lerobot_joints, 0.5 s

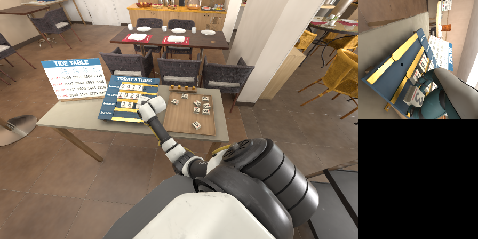R joints 22 1 93 1 -56 -61, 617 -268 109, 51 -51 -69, 71 71 0, 36, tips 15 21 124, 24 72 125, 6 72 125, -10 43 56, -22 42 51. Torso joints 359. Base. Head -40 50. Camera 65 -52 674, 47 -41 -78, -64 -77 2
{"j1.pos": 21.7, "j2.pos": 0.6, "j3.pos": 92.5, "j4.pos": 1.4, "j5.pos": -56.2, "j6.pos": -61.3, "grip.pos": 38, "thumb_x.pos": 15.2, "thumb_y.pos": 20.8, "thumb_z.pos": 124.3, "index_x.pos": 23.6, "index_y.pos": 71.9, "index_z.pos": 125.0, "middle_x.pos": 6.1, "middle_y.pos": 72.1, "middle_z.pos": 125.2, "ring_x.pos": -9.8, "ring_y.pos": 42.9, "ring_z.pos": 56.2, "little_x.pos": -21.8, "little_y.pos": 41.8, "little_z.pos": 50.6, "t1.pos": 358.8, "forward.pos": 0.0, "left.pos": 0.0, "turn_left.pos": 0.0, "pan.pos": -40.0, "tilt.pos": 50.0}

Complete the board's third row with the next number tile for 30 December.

{"j1.pos": 21.4, "j2.pos": 1.3, "j3.pos": 88.8, "j4.pos": 2.2, "j5.pos": -52.1, "j6.pos": -61.4, "grip.pos": 22, "thumb_x.pos": 15.5, "thumb_y.pos": 28.2, "thumb_z.pos": 123.1, "index_x.pos": 23.3, "index_y.pos": 67.9, "index_z.pos": 124.2, "middle_x.pos": 5.9, "middle_y.pos": 69.0, "middle_z.pos": 124.2, "ring_x.pos": -9.9, "ring_y.pos": 43.1, "ring_z.pos": 56.2, "little_x.pos": -21.2, "little_y.pos": 41.3, "little_z.pos": 50.9, "t1.pos": 358.8, "forward.pos": 0.2, "left.pos": 0.0, "turn_left.pos": 0.0, "pan.pos": -39.8, "tilt.pos": 49.9}
